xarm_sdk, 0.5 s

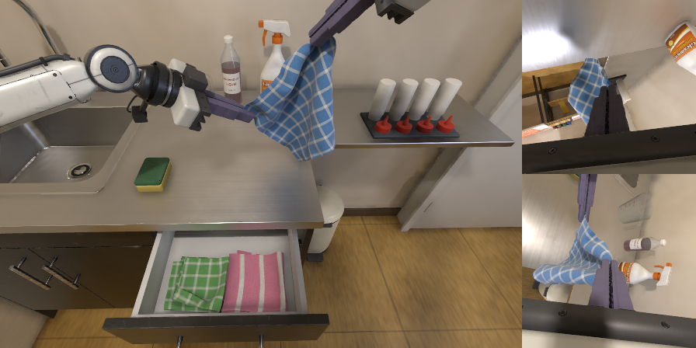R 616 -100 1238, 48 47 -74, 79 12 60, 2. L 611 32 1083, 41 -73 -55, 91 34 23, 2. Base. Head 0 46. Camera 150 0 1371, 70 0 -72, 0 -100 0
right.set_servo_cartesian([616.2, -100.5, 1237.8, 141.0, -18.6, 112.8])
right.set_gripper_position(15)
left.set_servo_cartesian([611.3, 32.4, 1082.9, 157.0, 53.2, 91.6])
left.set_gripper_position(13)
base.move(0.0, 0.0, 0.0)
head.move(0.0, 45.9)

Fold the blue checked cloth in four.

right.set_servo_cartesian([625.0, -90.3, 1218.2, 142.1, -22.2, 111.8])
right.set_gripper_position(21)
left.set_servo_cartesian([622.9, 81.8, 1113.2, 154.3, 38.4, 88.8])
left.set_gripper_position(0)
base.move(0.2, 0.0, 0.0)
head.move(0.0, 45.8)
